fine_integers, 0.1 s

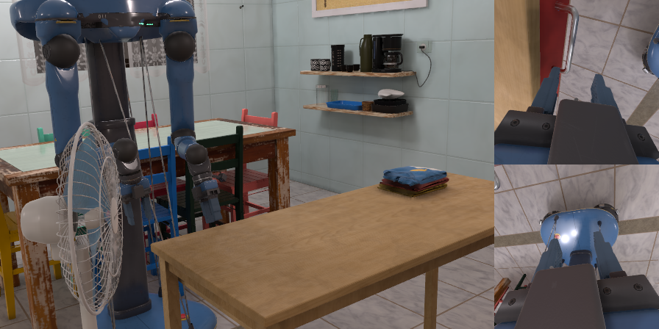R 360 -112 826, 1 12 -99, 1 -99 -12, 48. L 398 133 779, 40 0 -92, -92 0 -40, 48. Base. Camera 1888 -726 1348, -81 55 -22, 57 82 -4
36047,-11244,82594,-30194,-97,-94,4848,39841,13336,77912,-20008,19914,-4097,4801,0,0,0

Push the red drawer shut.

36044,-11238,82599,-30196,-97,-98,4848,38203,14417,79712,-20324,20239,-3552,5981,6,-14,-3
